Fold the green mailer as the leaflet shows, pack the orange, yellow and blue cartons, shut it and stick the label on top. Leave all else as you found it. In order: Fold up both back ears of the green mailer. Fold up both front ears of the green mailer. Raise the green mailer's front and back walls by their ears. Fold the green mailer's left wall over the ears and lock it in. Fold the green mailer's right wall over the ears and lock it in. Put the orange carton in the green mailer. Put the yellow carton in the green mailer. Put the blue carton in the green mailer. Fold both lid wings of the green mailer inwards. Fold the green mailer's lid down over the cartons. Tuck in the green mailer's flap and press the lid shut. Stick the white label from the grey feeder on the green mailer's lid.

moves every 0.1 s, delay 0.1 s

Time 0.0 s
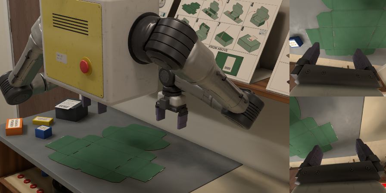C519 R525658633500600500569500427094e574617567 L450667691500600500569500427094e385628643

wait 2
R501500499 L501500499 B500501500
L501500498 B500502500
R502500498 L502500498 B500503500
R502500497 L502500498 B500503500
R503500496 L503500497 B500504500
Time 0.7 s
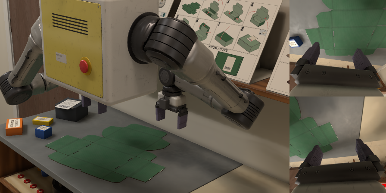C519 R525658633500600500569500427094e573617567 L450667691500600500569500427094e384628643

R503500496 L504500495 B500505500
R504500496 L504500495 B500506500
R505500496 L504500495 B500507500
R506500494 L505500494 B500508499
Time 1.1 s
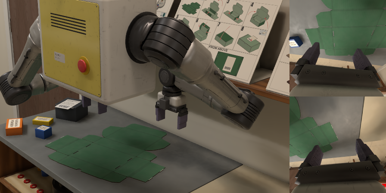C519 R525658633500600500569500427094e573617567 L450667691500600500569500427094e384628644

R505500494 L505500494 B501509499
R505500493 L506500493 B501509500
R507500493 L507500493 B500510500
R508500491 L507500491 B500511500
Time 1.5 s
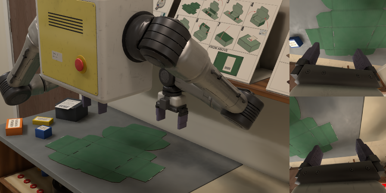C519 R526658633500600500569500427094e573617566 L450667691500600500569500427094e383629647

R507500491 L507500491 B500511499
R508500492 L508499492 B500512500
R509500491 L508500490 B500513500
R509500490 L508501489 B501513500
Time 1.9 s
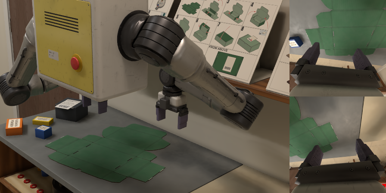C519 R526658632500600500569500427094e572617566 L450667691500600500569500427094e381631649

R509500490 L509500490 B501514499
R510500489 L511500489 B500514499
R510500489 L509500488 B500515499
R509501488500499500500 L509500488500499500500 B500516500
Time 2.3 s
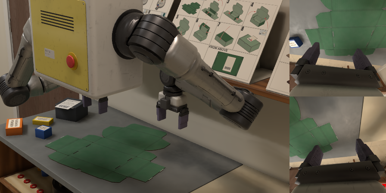C519 R526657632500600500568500427094e572617565 L451667691500600500569500427094e379633652

R512500489 L511500489 B500516500
R511500488 L511500488 B500516500
R511500487 L511500487 B501517499
R511500487e509494486 L512500487 B501517499
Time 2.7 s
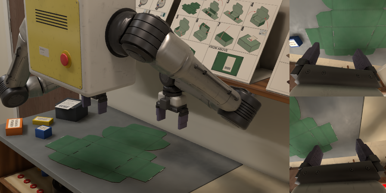C519 R526658632500600500569500428094e570616564 L450667691500600500569500428094e378635656

R512500488 L511500488 B500517499
R512500487 L511500486 B500518500
R511500486 L511500485 B500518500
R512500488 L512500487 B500518499
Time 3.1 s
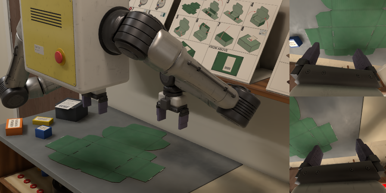C519 R526658632500600500569500427094e569614563 L450668690500600500569500428094e377637660

R513500486 L512500487 B500518499
R513500486 L512501485 B501518499
R512500487 L512500486 B501518500
R512500487 L513500487 B500519500
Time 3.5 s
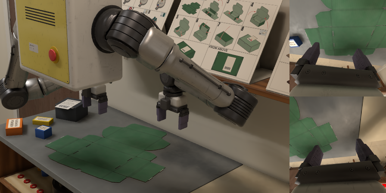C519 R526658632500600500569500427094e567612561 L450668690500600500569500427094e376640664

R512500486 L512500486 B500519499
R512501486 L511500486 B500518499
R513500487 L513500487500499500500 B500518499
R512500487500499500500 L512500486 B500518500
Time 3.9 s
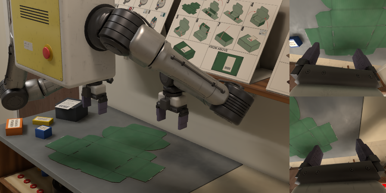C519 R526658632500600500569500427094e563610559 L451667691500600500569500427094e375642668

R511500487 L511500486 B500518500
R512500488 L511500488 B500517500
R512500487 L512500487 B501517499
R512500488 L511500488 B501516499
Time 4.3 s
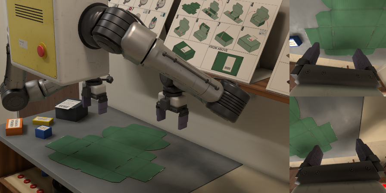C519 R526658632500600500569500428094e560608558 L450667690500600500569500428094e375645671

R511500489 L511500488 B500516499
R510500488 L510500487 B500516500
R510500487 L510500487 B500516500
R511500490 L511500489 B500515500
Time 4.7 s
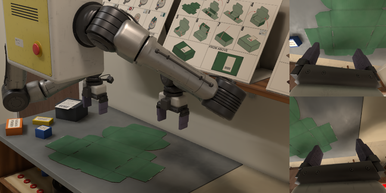C519 R526658632500600500569500428094e557605556 L451667690500600500569500428094e375646674

R510500489e504491489 L510500489 B500515499
R510500490 L509500490 B500514499
R510500490 L509500490 B500514499
R509500491 L508500491 B500513500
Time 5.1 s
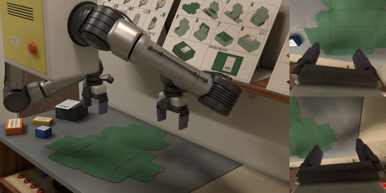C519 R527658632500600500569500427094e554602555 L451667690500600500569500428094e375648677

R508500491 L508500491 B500512500
R507499492 L508500491 B500511500
R508499492 L508500492e505500502 B500511499
R507500493 L507500492e504499505 B500510499
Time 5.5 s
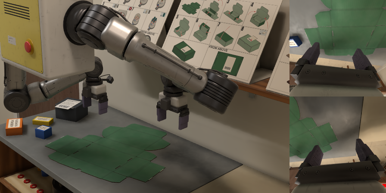C519 R527658632500600500569500427094e550600554 L451667690500600500569500428094e375649679

R506501494 L505500494e504499504 B500509500
R506500493 L505500494e504500502 B500508500
R505500493 L505500494e504500502 B500508500
R504500495 L505500494e504500503 B500507500
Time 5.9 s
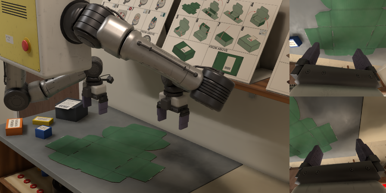C519 R527658632500600500569500427094e548598554 L451667690500600500569500428094e374649683

R504500496 L504500496e504500502 B500506500
R504500496 L504500497e503500502 B500505500
R503500496 L503500496e503500501 B500505500
R502500498 L502500497e502500501 B500504500
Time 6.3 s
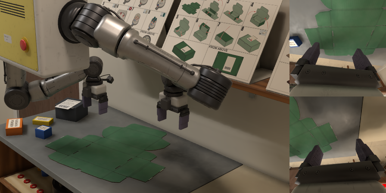C519 R527658632500600500569500427094e546597554 L451667690500600500569500428094e374649686

R501500499 L501500498e502500501 B500503500
R502500499 L502500499500499500500
L501500499
R501500499
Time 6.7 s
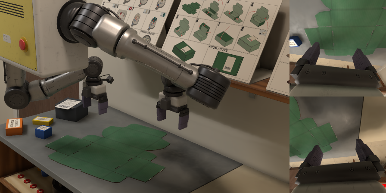C519 R526658632500600500569500427094e545597554 L451667690500600500569500428094e374649687

hold
L500500500
hold
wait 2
R500501500e499498500 L500501500e498496502
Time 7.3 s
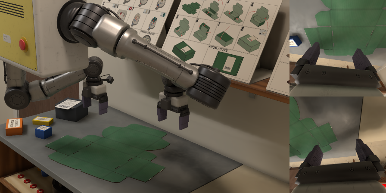C519 R527658632500600500569500427094e545596553 L451667690500600500569500428094e374649687

Re498495501 Le496491502
Re498492501 Le495486500
Re497491502 Le495485498
Re497491502 L500500500e495485498
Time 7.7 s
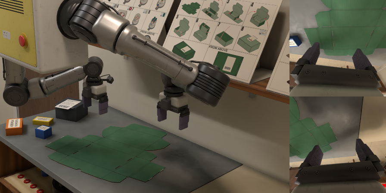C519 R527658632500600500569500427094e545595554 L451668690500600500570500428094e373646687

R500499500e498493501 Le497488499
Re499496500
hold
hold
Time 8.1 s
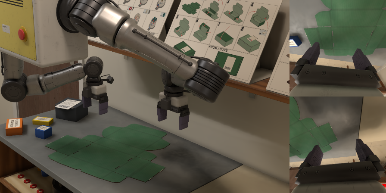C519 R527658632500600500569500427094e544592554 L451668690500600500569500428094e372641687

L500499500
hold
R500500500500500500460 L500499500500500500460
R498507506500499500460 L496505505500499500460
R494519515500497500460 L491514513500497500460
R490531524500495500500 L484522522500495500500
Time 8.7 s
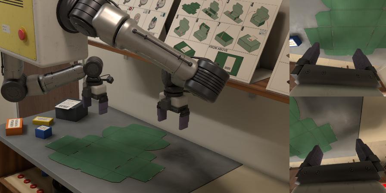C519 R527659632500600500569500428094e544592555 L451668690500600500570500428094e371641687

R488538528500494500460 L481528528500494500460
R488541531500493500460 L479531530500494500460
R487542531500493500460 L479531530500494500460
R487541531500493500460 L479530530500494499460
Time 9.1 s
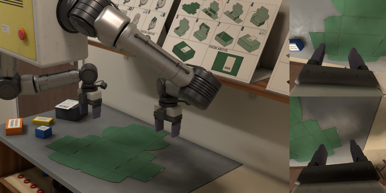C519 R522673643500600500575500434061e540603568 L443679701500600500575500434063e363639689

R487541531500493499460e485521538 L479530530500493499460
R489537528501494499460 L482527527500494500460
R491530523501495500464 L486522522501495500464
R495519514500497500500 L491514513
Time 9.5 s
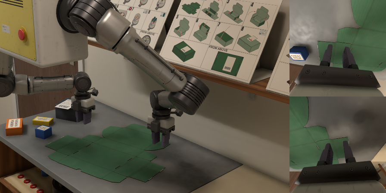C519 R517690656500600500581500441027e534612583 L435691713500600499581500441027e357637691

R498508506 L496507505500499500500
L499501501
hold
hold
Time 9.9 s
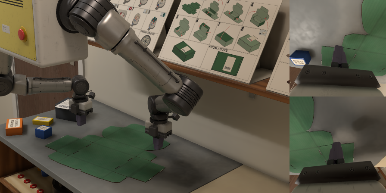C519 R515695660500600500582500443000e531615588 L433695717500600500582500443000e356636691

hold
hold
hold
R500500500e496504497
Re489511493
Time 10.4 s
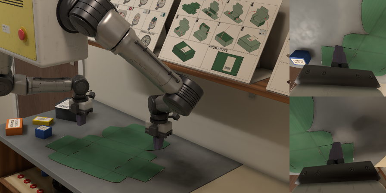C519 R516695660500600500582500443000e531615587 L433695717500600500582500443000e356636691

Re483517490
Re481519490
Re480519491
Re478518492
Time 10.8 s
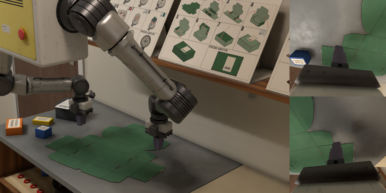C519 R516695660500600500582500443000e525620584 L432695717500600500582500443000e356636691

Re477518493
Re482514495
hold
hold
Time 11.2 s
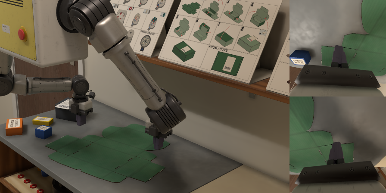C519 R515695660500600500582500443000e517627581 L432695717500600500582500443000e356636691

hold
hold
hold
R500512500 L501513500
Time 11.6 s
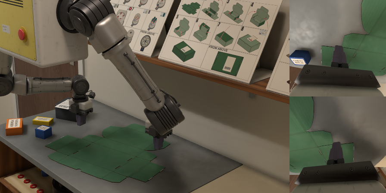C519 R516695660500600500582500443000e516628581 L432695717500600500582500443000e356636691

R500524500 L501525500
R499530500 L501529500
R499527500 L500526500
R500520501 L501519500
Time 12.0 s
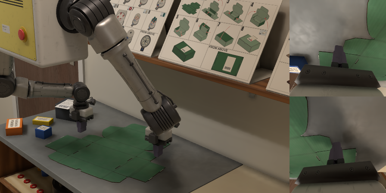C519 R515705660500600500582500443000e514629583 L433704717500600500582500443000e358637690

R499512502 L502512498
R495505504 L506506496
R491501503500501500500 L512502493500501500500
R493500485500506500500 L521499493500506500500
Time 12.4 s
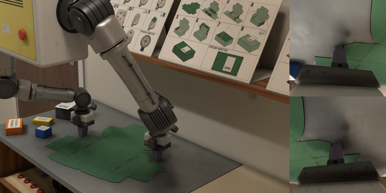C519 R514709661500600500582500443000e511631586 L435709716500600500582500443000e361638689

R497499465500512500500 L529498492500512500500
R496499453501516501500 L537499487500516499500
R496499455501515501500 L536498486500516499500
R495500473501510501500 L525491489499510499500
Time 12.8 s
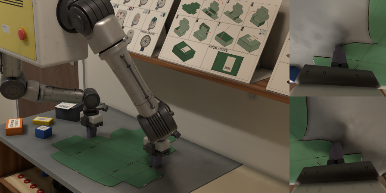C519 R514709646501600499571499430000e511631574 L446709713499600501571501430000e369640691

R496501493 L513482493
L507478493
R496501504 L508478490
L512482486
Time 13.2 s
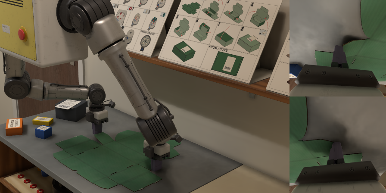C519 R513709641501600499567499426000e510631566 L450702710499600501567501426000e373640692

L514487483
L519491478
L523496473
L525506470496500496500
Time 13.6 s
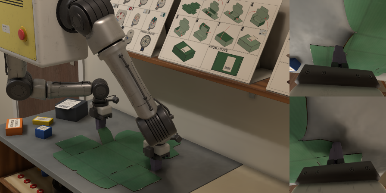C519 R513709642501600499567499426000e510631566 L456696704499600500567500426000e376641690

L522512474494500494500
L519519478492500492500
L516523481491500491500
L512519486492500493500
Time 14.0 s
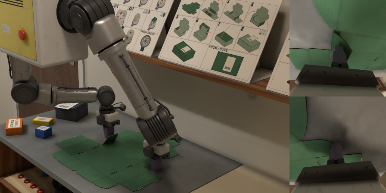C519 R513709642500600500567500426000e510631567 L466702694508599491567488426000e382643684

L508514490494500495500
R496500503 L504510495
R495499505 L501509499
R494490505 L499506501
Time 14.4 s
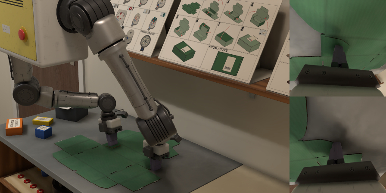C519 R513709642501600500567499426000e510631567 L469707690514598484566479428000e384643682

R494480507
R491475509
R489476512
R486480515
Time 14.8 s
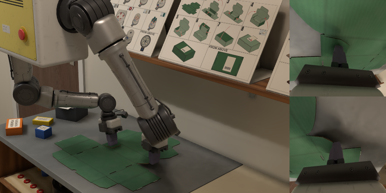C519 R511701644501600499567499426000e511631566 L469707690514598484566479428000e384643682

R483485518e500501512
R479492524
R474499529
R473507528503500503500
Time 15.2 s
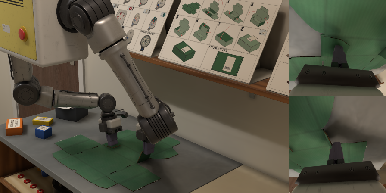C519 R504696651500600500567500426000e511631570 L469707690514598484566479428000e384643682

R477513525506500506500
R480519521509500508500
R483522518510500509500
R487519513508500507500
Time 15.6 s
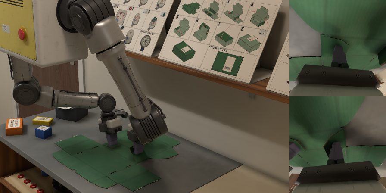C519 R495702661492599509566512426000e504635578 L469707690514598484566479428000e384643682

R491513510505500504500
R495508505503500502500
R499506502
R501505499
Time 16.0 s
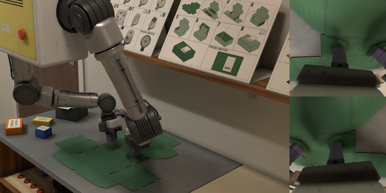C519 R492707665486598516565521427000e501636580 L469707690514598484566479428000e384643682

R501506499
R501507499
R501504499 L499503500
R500490499499500499500 L499489499501500501500
R500472499498500498500 L500471499502500502500
R500455501497500497500 L501454499503500503500
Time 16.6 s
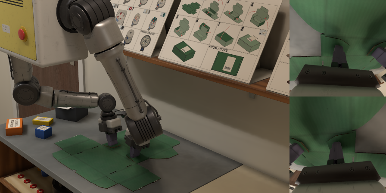C519 R492706665486598515566520427000e501636580 L469706690514598485566479428000e384643682

R500450498496500496500e515493497 L498450500504500503500
R496459482495500496500 L481459498505500504500
R491474463494500496500 L463474495505500505500e469497503
R487490449494500495500 L448490492505500506500
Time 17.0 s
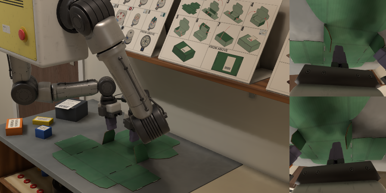C519 R491687663491599511566514426000e506634577 L467687690510599490566486427000e381643683

R487499446494500495500 L444499493505500505500
R488505445495500496500 L443505493505500505500
R487509445495500496500 L445509493505500505500
R486514447 L446515492
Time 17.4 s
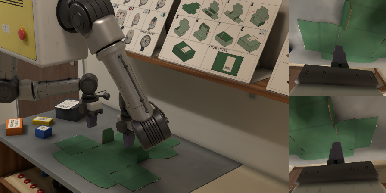C519 R486685641498600503567504426000e506632561 L445685687503600497567496426000e362640682

R485518450 L448519491
R484522451 L449522490
R485523453e495487466 L452522490
R487520459 L458520492
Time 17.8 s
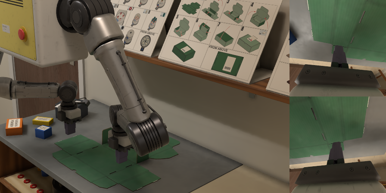C519 R480692620500600500567500426000e503628543 L423692683500600500567500426000e342633679

R491516467 L467516494
R495509481 L481509497
hold
R500500501
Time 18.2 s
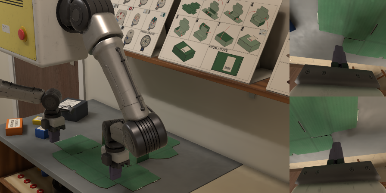C519 R476699606500600500567500426000e501624534 L409699680500600500567500426000e331627678

L501500500
hold
R500500500
hold
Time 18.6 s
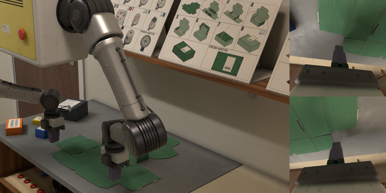C519 R476699606500600500567500426000e501624534 L409699680500600500567500426000e331627678

hold
R500509500 L500509500
R500517499 L501518500
R500520499 L501521500
